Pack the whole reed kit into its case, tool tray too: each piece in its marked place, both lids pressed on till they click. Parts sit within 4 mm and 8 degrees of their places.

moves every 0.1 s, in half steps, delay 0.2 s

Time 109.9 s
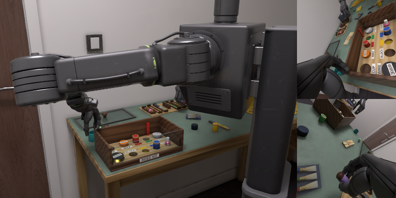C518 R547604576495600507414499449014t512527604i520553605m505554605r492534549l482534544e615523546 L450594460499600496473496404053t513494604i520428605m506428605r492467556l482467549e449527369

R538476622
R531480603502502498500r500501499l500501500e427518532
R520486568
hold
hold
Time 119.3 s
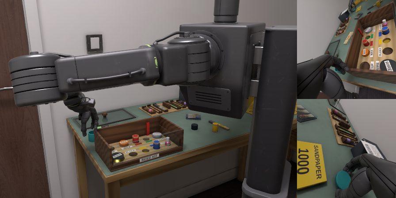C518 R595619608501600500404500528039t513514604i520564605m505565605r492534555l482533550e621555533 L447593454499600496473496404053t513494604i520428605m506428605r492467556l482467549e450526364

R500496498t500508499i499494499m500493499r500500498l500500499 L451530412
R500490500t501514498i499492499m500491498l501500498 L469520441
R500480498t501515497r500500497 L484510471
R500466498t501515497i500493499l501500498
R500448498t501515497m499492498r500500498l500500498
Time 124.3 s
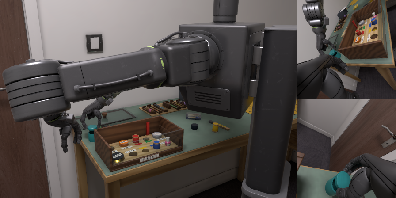C518 R442607496500600500400500502036t512515605i519563605m506563606r491536547l482535543e523533534 L437598438499600496473496404053t513494604i520428605m506428605r492467556l482467549e455527353

hold
Rt502515497i500493499
R504500500
R504500500
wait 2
R504504502
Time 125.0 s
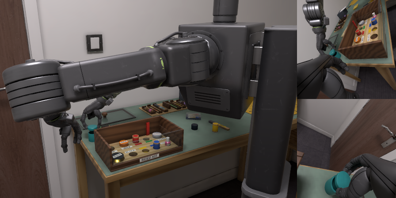C518 R442607496500600500400500502036t512515605i520563605m506563606r491536547l482535543e524533534 L437598438499600496473496404053t513494604i520428605m506428605r492467556l482467549e455527353

R504512502502500500500
R504522502
R502526500
R502520500
hold
hold
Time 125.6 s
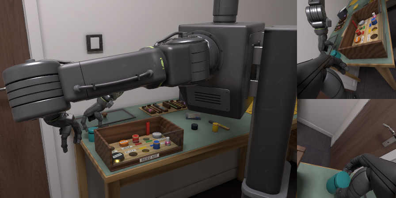C518 R442610497500600501400500502036t512515605i520563605m506563606r491536547l482535543e523535533 L438598438499600496473496404053t513494604i520428605m506428605r492467556l482467549e455527353

hold
Rt501508499i499496500m500496499
Rt500499500i500499500m500499500
R502500502i500501500m500501500
Rt500499500i500502500m500502500
Rt500499500i500503500m500503500
Rt500498500i500503500m500503500
Rt500495500i500505500m500505500r500498502l500500501
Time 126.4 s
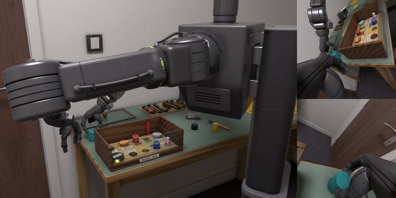C518 R442611497500600501400500502040t512513605i520565606m506566606r491536547l482535543e523536533 L438598438499600496473496404053t513494604i520428605m506428605r492467556l482467549e455527353

Rt500496500r500499503l501498503
Rt500498500r500498506l500498504
Rm499500500l500499502
Rr500500503l500500501
R504500500r500500502l501500501
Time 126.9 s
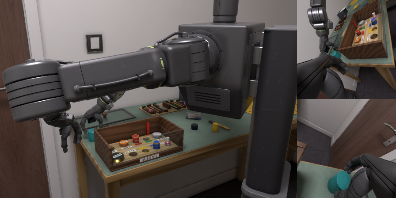C518 R442611497500600501400500502049t512509605i520570606m506570606r491534553l482533547e523536533 L438598438499600496473496404053t513494604i520428605m506428605r492467556l482467549e455527353

Rr500500502
Rl500500501
R502496500l500500501
R502492500l500500501
R502482500l500500501
R504472500498500500500l500500502
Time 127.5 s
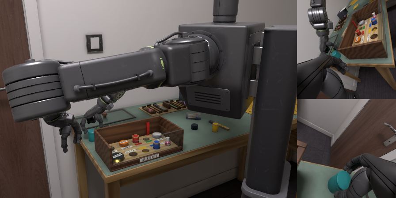C518 R442611497500600501400500502049t512509605i520570606m505570606r491534555l482533548e523536533 L438598438499600496473496404053t513494604i520428605m506428605r492467556l482467549e455527353

R504470500
hold
R504490500
Rl501500500
hold
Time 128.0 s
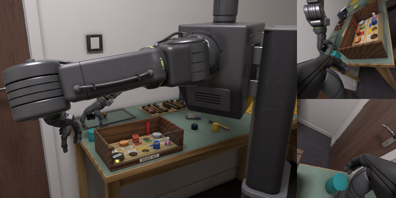C518 R442607497500600500400500502049t512509605i520570606m505570606r491534555l482533550e524533534 L438598438499600496473496404053t513494604i520428605m506428605r492467556l482467549e455527353

hold
R502500500t500505500i500495500m500494500
Rt500511500i500489500m500488500
R502502500t500512500i500488500m500487500
R502502500t500511500i500487500m500488500
R502504500i500493500
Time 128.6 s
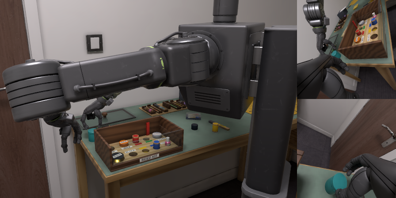C518 R442607497500600500400500502030t512517605i520561606m505560606r491534555l482533550e524533534 L438598438499600496473496404053t513494604i520428605m506428605r492467556l482467549e455527353

Ri500495499m500496499
R502502500t500500499
R504504500t501505498i499496499m500497498l500500499
R504508500t500502500i499500500m500501500l500500499
R504514500t500504500i499500500m500499500
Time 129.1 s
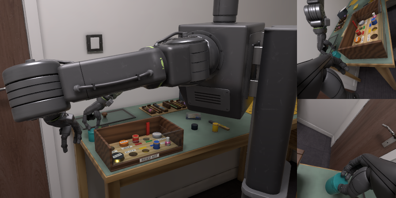C518 R442608497500600500400500502015t512524604i520552605m505552605r491534555l482533550e524534534 L438598438499600496473496404053t513494604i520428605m506428605r492467556l482467549e455527353

R502516500t501508498i500498499m500497499r500500498l500500499
R502520500t501512496i500495499m500494498l501500498
R502522500t501511497m500496498r500500498
R504520502t501505499i500498500m500499500r500500498l501500498
R506510502t499491503i501507502m500506502r500500502l500500502e496496498
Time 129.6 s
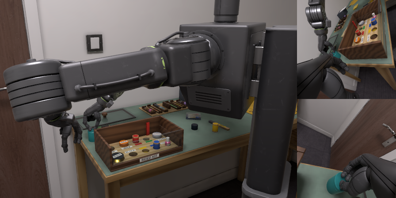C518 R442609496499600500400499502000t513535601i519546603m505547603r492534553l483533548e524535533 L438597438499600496473496404053t513494604i520428605m506428605r492467556l482467549e455527353

R508500503t499489503i501509503r500500502l500500501e498492500
R508494503t499487504i501510504m500506503
R504488502t499487503i501510503m500506502r500500501l500500501
Rt499490502i501508502
R502492500t499496501m500501500
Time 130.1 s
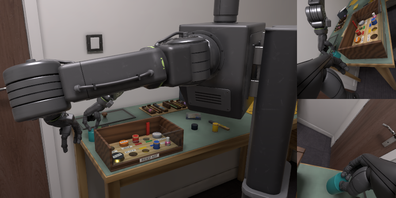C518 R442609497500600500400500502015t513525605i520553606m505553605r492534555l482533549e524534534 L437598438499600496473496404053t513494604i520428605m506428605r492467556l482467549e455527353

Rt500502500i500498500m500498500
Rt500505499i500496499
hold
Ri500498499
R504488504498504500500t500496500i500505500m500506500
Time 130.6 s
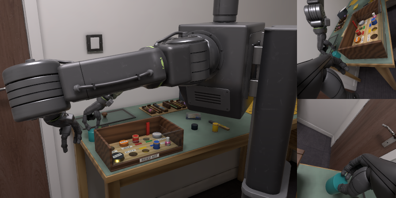C518 R442608497500600500400500502015t512525604i520553606m505553605r492534555l482533550e524533534 L438597438499600496473496404053t513494604i520428605m506428605r492467556l482467549e455527353

R503466510498512500500t500492500i500508500m500508500
R506460525500530500500
R508472543500552500500m500504500
R509494559500572500500e502506500
R508506569500582500500e497514494
R508512571502586500500e491516487
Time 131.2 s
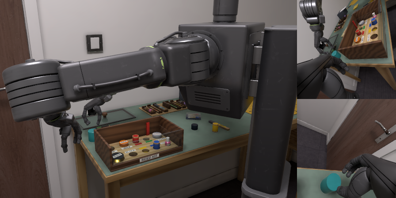C518 R443603501500600499402500522030t512518604i520561605m505561605r492534555l482533550e525532536 L438597438499600496473496404053t513494604i520428605m506428605r492467556l482467549e455527353

R508514571502586500500e487518483
R508512567502582500500e484520479
R509512561500574500500e476504476
R508508545502556500500e478496478
R506504527502534500500e485494485
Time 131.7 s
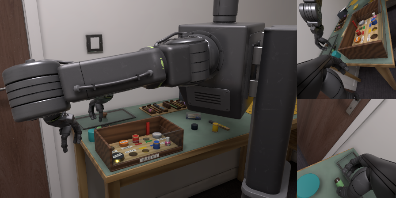C518 R444605516500600499433501574031t512518604i520561605m505561606r492534555l482533550e523535533 L437597438499600496473496404053t513494604i520428605m506428605r492467556l482467549e455527353

Re489498489
hold
hold
hold
R504520502t501503500i500498500m500498500
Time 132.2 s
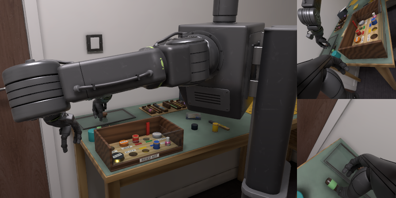C518 R444606520500600500449500586031t512518604i520561605m505561606r492534555l482533550e521534531 L438598438499600496473496404053t513494604i520428605m506428605r492467556l482467549e455527353

R504542502t501508499i499496499m500496499r500500499l500500499
R504554502t500502500i500498500m500498500r500500501l500500501
R504552502t500507499i499496499m500496499r500500499l500500499
R504544502t500498500i500500501m500500501r500500501l500500501
R504536500m500501500
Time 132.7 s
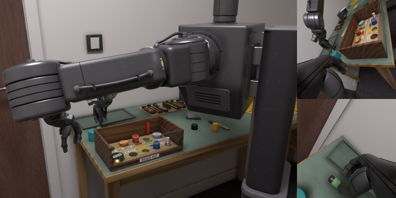C518 R444614521500600500449500586023t513523604i520558605m505558605r492534555l482533550e520539529 L437598438499600496473496404053t513494604i520428605m506428605r492467556l482467549e455527353

R504524500i500501500
hold
R502502500
hold
hold
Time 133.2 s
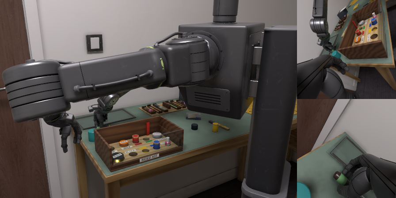C518 R444619521500600500449500586025t513521604i519558605m505559605r492534556l482533550e520542528 L438598438499600496473496404053t513494604i520428605m506428605r492467556l482467549e455527353

Rt500504500i500496500m500495500
R502500500t500509500
Rt500503500m500495500
Rt500503500i500496500m500495500
R504500500t500499500i500501500m500497500
R504498500t501505499i500499500m500499499r500500499l501500499
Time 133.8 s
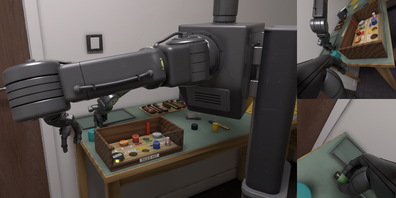C518 R444619521500600500449500586016t513525604i520554605m505553605r492534556l482533550e520542527 L438598438499600496473496404053t513494604i520428605m506428605r492467556l482467549e455527353

R504490500t501512497i500497499m500497498r500500497l501500498
R504480500t501515495i499494498m500495497
R504464502t501513496i499493498l501500498e497476508
R509452507500496500500i499492498m500493497r500500498l501500498
R534450527500484500500r500500498
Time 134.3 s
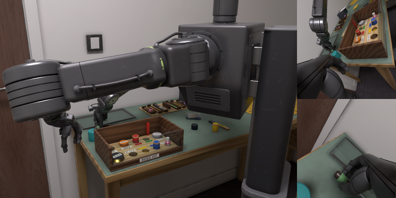C518 R445617521500600500449500586013t513528604i519554605m505553605r492534553l483533548e520540528 L437598438499600496473496404053t513494604i520428605m506428605r492467556l482467549e455527353

R566456550500470500500r500500498l500500498
R592470570500458500500r500500498l500500498e600456595
R604482579500454500500
R608492579498450500500t501513496r500500498l500500498 L504498500
R610496579498450500500
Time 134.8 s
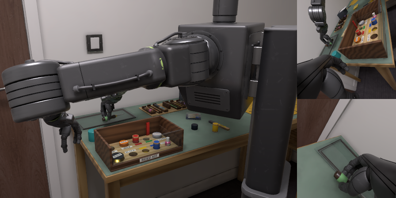C518 R457609531500600501432499573013t513527604i520553605m506553605r492533550l482533545e535531544 L438598438499600496473496404053t513494604i520428605m506428605r492467556l482467549e455527353

R610496579498450500500e634474555
R610496579500450500500r500501499l500501499e629472541
R608494581500452500500
R608496581500452500500e627482519
R608496581498450500500e620488510
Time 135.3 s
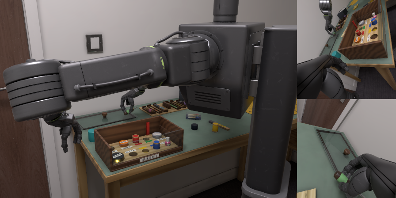C518 R480608548500600500410500544013t513527604i520553605m506553605r492534549l482534543e564526555 L438597438499600496473496404053t513494604i520428605m506428605r492467556l482467549e455527353

R608496579498450500500r499501499l500501499e612494501
R604494579500452500500e601500494
R600494579502452500500e589508489
R602496579502452500500
R602494577500450500500m499494498r500501499
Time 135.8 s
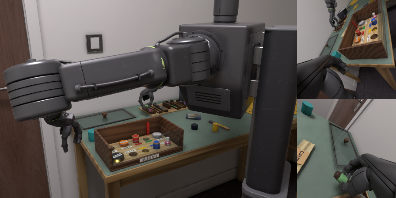C518 R502607565501600499401501510013t513527604i520553605m506553605r491535548l482535543e588525556 L438597438499600496473496404053t513494604i520428605m506428605r492467556l482467549e455527353

R604494577500448502500
R604494577500448502500
R604498577500448502500
R602502577500450502500
R594506570500454502500
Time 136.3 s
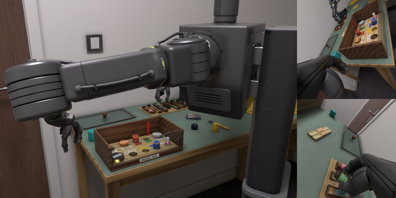C518 R525607582500600500403500474013t513527604i520553605m505553605r491536547l482535542e599527553 L438597438499600496473496404053t513494604i520428605m506428605r492467556l482467549e455528353

R583510561500460500500
R557508539500472500500
R529504518
hold
hold
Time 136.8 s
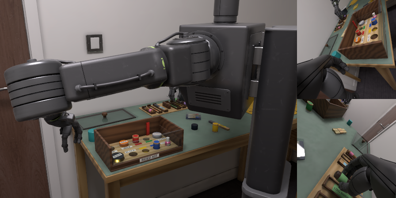C518 R540609594499600499413499451013t513527604i520553605m505553605r491536547l482535542e595531554 L438597438499600496473496404053t513494604i520428605m506428605r492467556l482467549e455528353

hold
R500498498
hold
R500506498500498498500
R500520496500496498500
R500532496500496498500
R500534496
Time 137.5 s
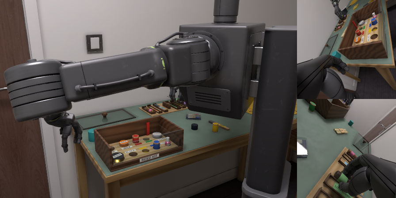C518 R540609594500600499414500450013t513527604i520553605m505553605r491536547l482535542e594531554 L438597438499600496473496404053t513494604i520428605m506428605r492467556l482467549e455528353

R500528498500498498500
R500524498
R500516498
hold
R500502498
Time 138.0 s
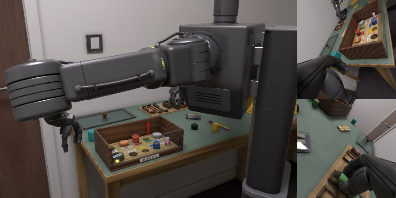C518 R540616594501600499415500448013t513527604i520553605m505553605r491536547l482535542e590535554 L438597438499600496473496404053t513494604i520428605m506428605r492467556l482467549e455528353

hold
hold
hold
hold
R500498496
R501498494
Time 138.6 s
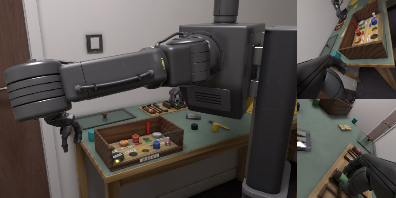C518 R540617594502600499415501448013t512527604i520553605m505553605r491536547l482535542e589535554 L438597438499600496473496404053t513494604i520428605m506428605r492467556l482467549e455528353

R501498494
Rt503513496
R500498496
hold
hold
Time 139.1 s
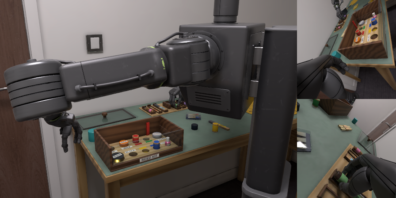C518 R540617593502600499415501448013t512527604i520553605m505553605r491536547l482535542e590535554 L438597438499600496473496404053t513494604i520428605m506428605r492467556l482467549e455528353

Rt502507498i499496499m500496499 L480500496
Rt500501500i500499500m500499500 L456502494
R500500498t500499500i500501500m500501500 L426504492
Rt500499500i500502500m500502500 L404506492
Rt500498500i500502500m500503500 L392508491
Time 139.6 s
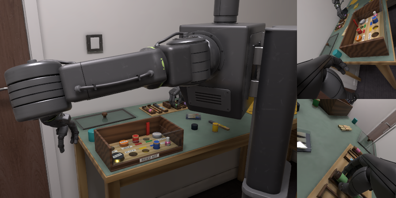C518 R540617593502600499415501448016t513526604i520554605m505553606r491536547l482535542e590535554 L432598438499600496473496404053t513494604i520428605m506428605r492467556l482467549e454529355

Rt500498500i500503500m500503500 L390508491
R500494498t500497500i500503500m500505500 L401506490498498502500
R500486498m500505500 L414504491
R502470496m500505500 L444502493
R501452492 L472500496500500502500
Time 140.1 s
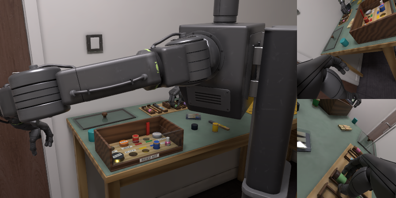C518 R540616593502600499415501448023t512522604i520558605m505558605r491536547l482535542e590535554 L410600436499600495473495404053t513494604i520428605m506428605r492467556l482467549e450533366

R494436473t500499500m500501500r500500501l500500501
R484428448t500498500m500499500r500497503l500499502
R473440419500502502500r500498505l501498505
R464456399r500499503l500499503
R457470386500502502500m500499500r500500502l500500502
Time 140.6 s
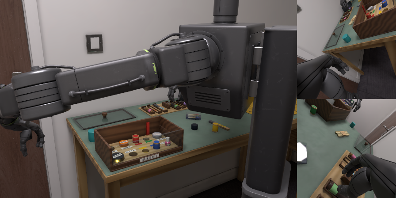C518 R537605587502600499415501448026t512521604i520558605m505560605r491533550l482534545e600528553 L406600436499600495473495404053t513494604i520428605m506428605r492467556l482467549e450533368

R456476380r500500502l500500501
R456478378
R458480378500502500500r500500502l500500501
R458480378r500500502l500500501
R456480380500502502500l501500501
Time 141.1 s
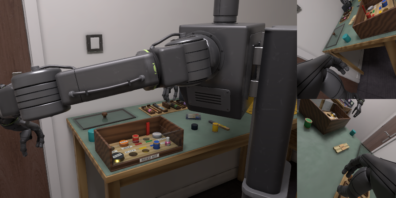C518 R528599562501600500414501449026t512520604i520558605m505559605r491534553l482533547e608525550 L406600436499600495473495404053t513494604i520428605m506428605r492467556l482467549e450533368

R456478380r500500502l501500501
R458478380l500500501
R458478380498502502500l500500501
R458478382l500500501
R461480390
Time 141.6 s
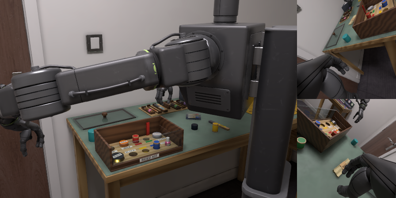C518 R519595537501600501413501450026t512520604i520558605m505559605r492533555l482533549e607525550 L406600436499600495473495404053t513494604i520428605m506428605r492467556l482467549e450533368

R468484407
R479490438500502500500
R491494469
hold
hold
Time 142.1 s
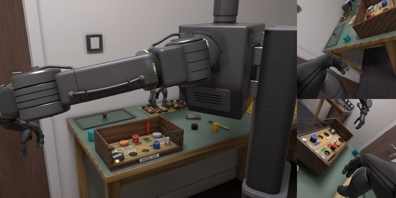C518 R512592520501600501413501451026t512520604i520558605m505559605r492534556l482533549e600527553 L406600436499600495473495404053t513494604i520428605m506428605r492467556l482467549e450533368

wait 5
R502500500
hold
hold
hold
B499500497
B497501487
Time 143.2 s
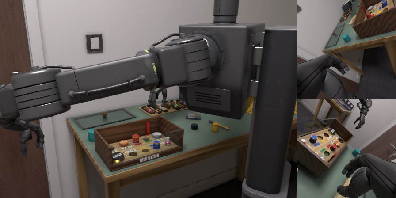C518 R512592520501600500413501451026t512520604i520558605m505559605r492534556l482533549e600527553 L406600436499600495473495404053t513494604i520428605m506428605r492467556l482467549e450533368

B493502472
B489503457
B486504445
B483505436
B482506429
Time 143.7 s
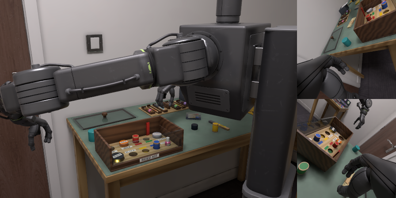C518 R526592523501600500408501462026t512520604i520558605m505559605r492534556l482533549e617527545 L411600451498600495462495408053t513494604i520428605m506428605r492467556l482467549e447533378

B481506425
B481506424
B482506428
B483505434
B486504443
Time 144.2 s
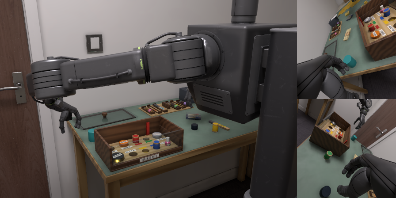C518 R559592521501600500401501487026t512520604i520558605m505559605r492534556l482533549e653527519 L430600482497600496439495421053t513494604i520428605m506428605r492467556l482467549e445533403

B488503455
R500500498 B492502468
B496501483
hold
hold
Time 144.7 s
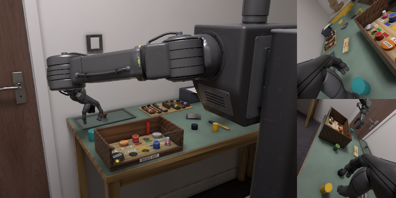C518 R578592517501600500400501502026t512520604i520558605m505559605r492534556l482533549e669527501 L443600497496600497428495431053t513494604i520428605m506428605r492467556l482467549e447533417

hold
hold
hold
hold
hold
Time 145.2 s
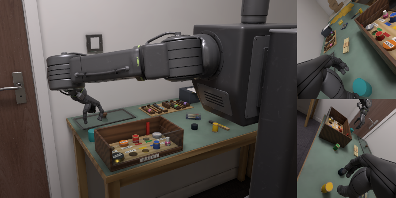C518 R577592517501600500400501502026t512520604i520558605m505559605r492534556l482533549e669527501 L443600497496600497428495431053t513494604i520428605m506428605r492467556l482467549e447533417

R500504500t500499500i500501500
R498526500500498500500t500495500i500505500m500504500
R498554500500498502500
R498574500
R500580500
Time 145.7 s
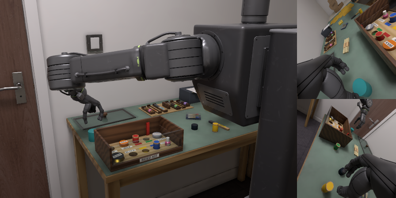C518 R577596517501600500400501501032t512517604i520562605m505562605r492534556l482533549e668529502 L443600497496600497428495431053t513494604i520428605m506428605r492467556l482467549e447533417

R500570498m500501500
R502558496
R500546496
R502536498
R500522498
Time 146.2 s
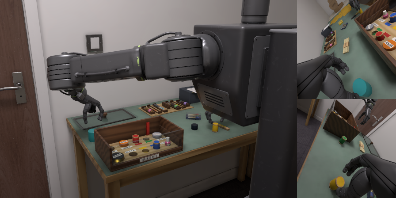C518 R577611517500600500400500501035t512516604i520563605m505563605r492534556l482533549e665534504 L443600497496600497428495431053t513494604i520428605m506428605r492467556l482467549e447533417

hold
hold
R500500498
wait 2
Rt500505500i500494500m500495500
R500500498t500511500i500488500m500489500
